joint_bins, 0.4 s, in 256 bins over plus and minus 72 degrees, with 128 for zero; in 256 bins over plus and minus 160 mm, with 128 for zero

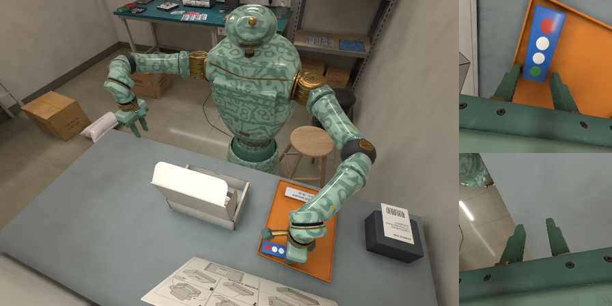R joints 115 64 -85 112 144 -125 5, 484 -313 943, 0 2 -100, 100 -3 0, 33. L joints 98 45 -80 69 120 -111 -19, 634 354 831, 1 -1 -100, -98 -19 0, 46. Torso joints 186. Base. Camera 896 297 1534, -58 -30 -75, -44 90 -3

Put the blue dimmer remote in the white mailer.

128 128 128 127 128 128 128 76 125 127 128 126 125 132 125 108 128 128 128 128
